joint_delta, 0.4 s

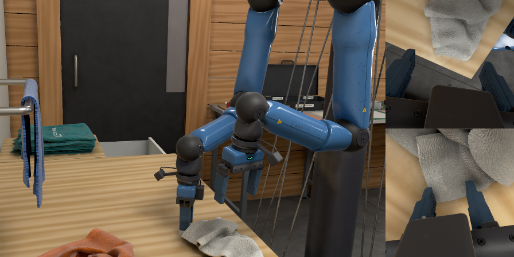R joints -36 9 73 0 -82 -116, 404 22 824, 0 0 -100, 46 89 0, 45. L joints 6 -15 126 9 -110 -76, 342 209 981, 4 -15 -99, -96 -28 0, 94. Torso joints 816. Base. Camera 789 1136 1384, -32 -92 -23, -95 32 4

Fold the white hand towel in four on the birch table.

R500500500500500500496 L500500500500500500499 B500500500
